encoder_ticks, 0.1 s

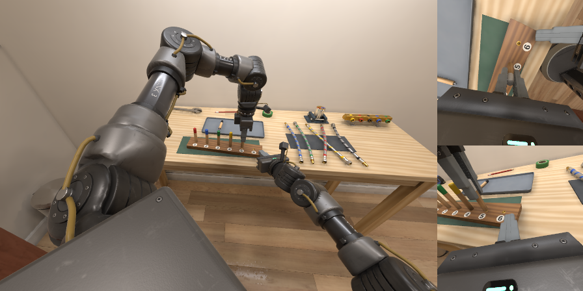R joints 60 -21 -80 49 -10 -14 -122, 593 354 33, 45 83 -33, 88 -47 0, 0. L joints 117 43 -133 83 -69 22 -96, 566 444 79, 0 0 -100, -68 -73 0, 13. Torso joints 649. Camera 104 64 534, 49 58 -65, 76 -64 0
2731,1810,1140,2602,1939,1891,660,0,3375,2538,537,2993,1269,2296,953,13,649

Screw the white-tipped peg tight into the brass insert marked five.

2731,1807,1138,2590,1930,1892,662,0,3373,2538,538,2989,1268,2297,627,8,649
